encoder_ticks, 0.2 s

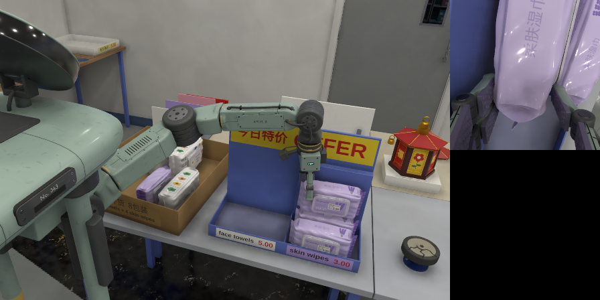R joints 22 110 89 64 -101 -94 -11, 601 -535 944, 12 -9 -99, -97 -24 -9, 57. Torso joints 576. Base. Camera -355 -568 1570, 84 26 -48, 31 -95 3
2300,3300,3062,2779,896,982,1927,57,576,0,0,2048

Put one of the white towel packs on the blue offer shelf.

2314,3312,3053,2750,892,954,1939,57,576,0,0,2048
